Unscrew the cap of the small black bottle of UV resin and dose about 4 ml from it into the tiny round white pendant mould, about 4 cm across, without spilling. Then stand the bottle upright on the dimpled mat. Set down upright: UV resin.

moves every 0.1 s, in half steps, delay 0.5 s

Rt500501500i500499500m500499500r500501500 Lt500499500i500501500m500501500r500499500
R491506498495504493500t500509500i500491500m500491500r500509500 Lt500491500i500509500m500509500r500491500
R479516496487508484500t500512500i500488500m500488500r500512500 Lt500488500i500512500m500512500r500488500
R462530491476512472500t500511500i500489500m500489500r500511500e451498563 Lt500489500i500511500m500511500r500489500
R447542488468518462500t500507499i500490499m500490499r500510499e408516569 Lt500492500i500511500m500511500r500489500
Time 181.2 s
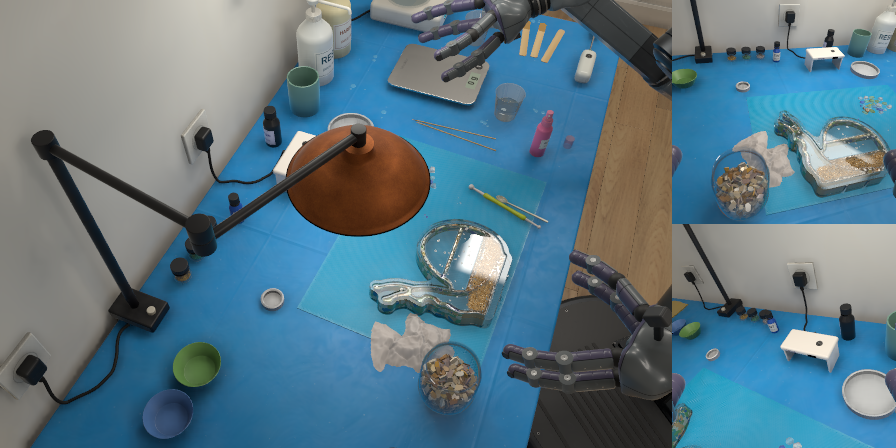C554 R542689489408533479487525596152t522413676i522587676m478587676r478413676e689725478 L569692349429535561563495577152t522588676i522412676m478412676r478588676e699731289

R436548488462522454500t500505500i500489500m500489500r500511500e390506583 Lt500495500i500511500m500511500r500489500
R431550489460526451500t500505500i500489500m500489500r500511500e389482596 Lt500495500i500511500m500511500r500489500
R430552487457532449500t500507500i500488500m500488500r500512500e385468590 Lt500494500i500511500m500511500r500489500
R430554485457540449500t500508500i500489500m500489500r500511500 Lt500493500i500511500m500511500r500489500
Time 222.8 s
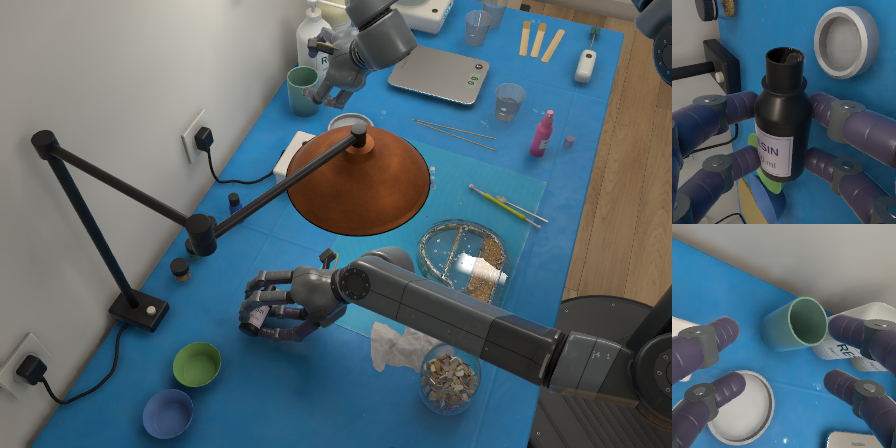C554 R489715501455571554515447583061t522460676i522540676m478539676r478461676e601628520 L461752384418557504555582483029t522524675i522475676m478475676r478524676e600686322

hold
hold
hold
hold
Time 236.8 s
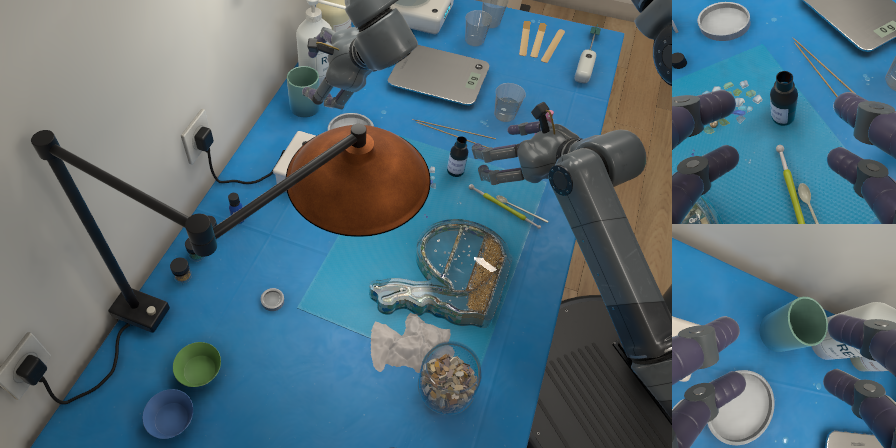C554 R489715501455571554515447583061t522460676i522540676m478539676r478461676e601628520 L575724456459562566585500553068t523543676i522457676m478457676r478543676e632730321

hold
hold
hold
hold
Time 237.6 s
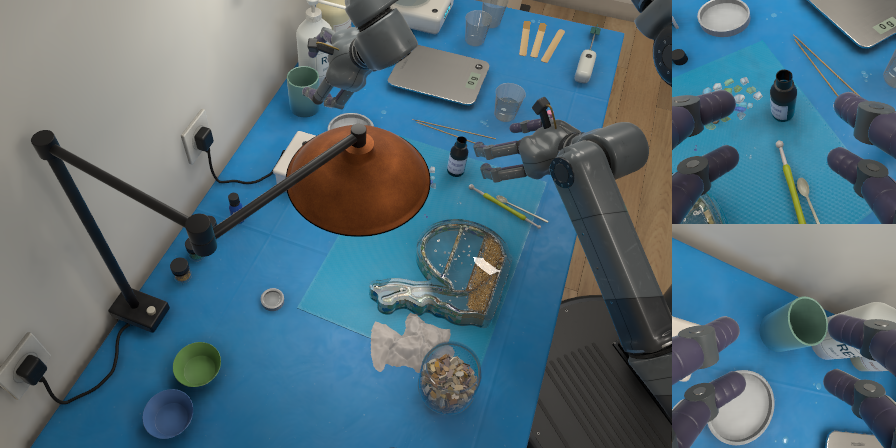C554 R489715501455571554515447583061t522460676i522540676m478539676r478461676e601628520 L575723455460564565585500553068t523543676i522457676m478457676r478543676e631729322

hold
hold
hold
hold
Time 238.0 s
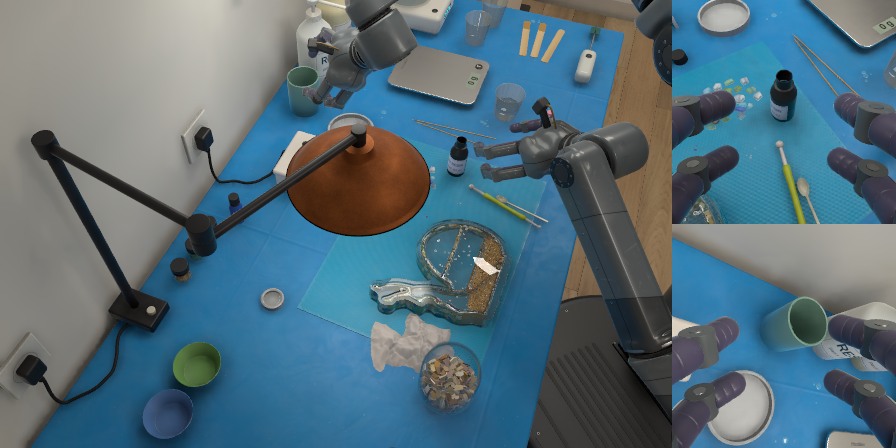C554 R489715501455571554515447583061t522460676i522540676m478539676r478461676e601628520 L575723455460564565585500553068t523543676i522457676m478457676r478543676e631729322

hold
hold
hold
hold
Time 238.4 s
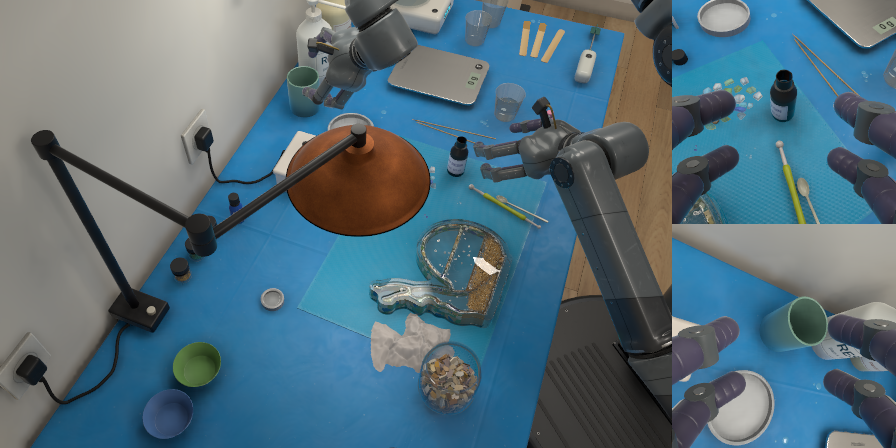C554 R489715501455571554515447583061t522460676i522540676m478539676r478461676e601628520 L575723455460564565585500553068t523543676i522457676m478457676r478543676e631729322

done
